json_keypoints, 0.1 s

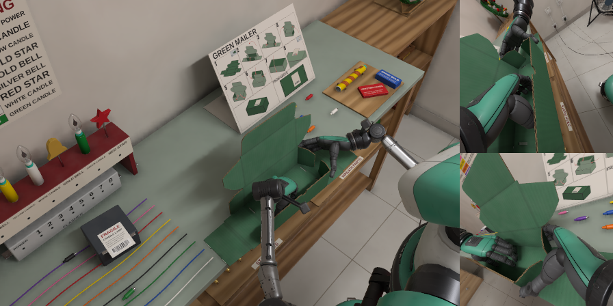R 447 -290 55, 17 89 -41, 98 -19 -1, 96, tips 15 -24 115, 20 121 114, 4 117 118, -12 115 117, -28 111 98. L 462 -133 17, 1 -1 -100, 3 100 -1, 78, tips 15 -1 125, 21 -92 125, 4 -95 125, -12 -93 122, -28 -94 108. Base. Camera 221 587 1142, 33 -55 -76, -86 -51 0
{"right": {"points": [427.0, -397.3, 104.9, 390.2, -279.0, 55.7, 504.1, -300.8, 54.8], "thumb": [15.0, -23.8, 115.4], "index": [20.4, 121.2, 114.3], "middle": [3.6, 117.5, 118.4], "ring": [-12.1, 114.7, 117.1], "little": [-28.3, 111.1, 97.5]}, "left": {"points": [461.3, -132.4, 137.0, 463.6, -84.2, 16.7, 460.8, -181.9, 17.2], "thumb": [14.7, -1.0, 124.6], "index": [21.1, -92.4, 125.5], "middle": [4.3, -95.0, 125.0], "ring": [-12.4, -92.8, 121.6], "little": [-27.7, -93.7, 107.6]}, "base": [0.0, 0.0, 0.000]}

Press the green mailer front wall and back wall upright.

{"right": {"points": [427.6, -396.8, 104.6, 390.6, -278.6, 55.3, 504.6, -300.2, 54.4], "thumb": [14.9, -25.6, 114.5], "index": [20.4, 122.2, 114.3], "middle": [3.7, 117.3, 118.5], "ring": [-12.2, 114.4, 117.2], "little": [-28.4, 110.9, 96.9]}, "left": {"points": [462.9, -133.3, 129.6, 464.7, -84.0, 10.0, 461.5, -180.9, 9.3], "thumb": [14.8, -1.1, 124.7], "index": [21.1, -93.1, 125.5], "middle": [5.3, -92.0, 126.0], "ring": [-12.4, -92.9, 121.6], "little": [-27.6, -93.8, 107.8]}, "base": [0.0, 0.1, 0.000]}
